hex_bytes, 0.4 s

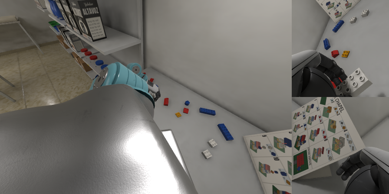R 449 346 -289, 0 100 0, 88 0 48, 51, tips 15 14 124, 21 80 125, 4 79 125. L 37 480 409, 0 100 -1, -98 0 18, 26, tips 14 -26 124, 24 -67 125, 7 -67 125. Base. Head 78 49. Camera 583, 0 75 66, 100 0 0

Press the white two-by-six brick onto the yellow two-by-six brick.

80080080080080080077A80080080080080080080080080065FC5880A81280955FE39800800800800800800800800800800800800800800
